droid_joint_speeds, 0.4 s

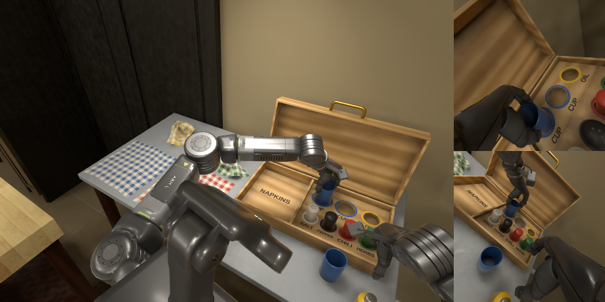R joints 115 63 -75 126 -97 86 -128, 445 -216 149, 0 0 -100, 98 21 0, 74, tips 15 2 124, 23 91 126, 7 91 126, -10 41 66, -22 40 59. L joints 114 12 -97 68 81 -61 42, 657 -24 87, 0 -1 -100, -94 34 0, 49, tips 15 -12 124, 24 -76 125, 7 -76 125, -10 -43 56, -22 -42 51. Torso joints 175. Base. Camera -24 -144 724, 61 49 -62, 62 -78 -1

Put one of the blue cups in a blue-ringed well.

[0.00, 0.00, 0.00, 0.00, 0.00, 0.00, 0.00, 0.23, 0.000, 0.000, 0.000, 0.000, 0.000, 0.000, 0.000, 0.000, 0.000, 0.000, 0.000, 0.000, 0.000, 0.000, 0.000, -0.04, 0.00, -0.01, 0.02, -0.04, 0.03, 0.03, 0.64, 0.000, 0.000, 0.000, 0.000, 0.000, 0.000, 0.000, 0.000, 0.000, 0.000, 0.000, 0.000, 0.000, 0.000, 0.000, 0.000, 0.000, 0.000, 0.000]
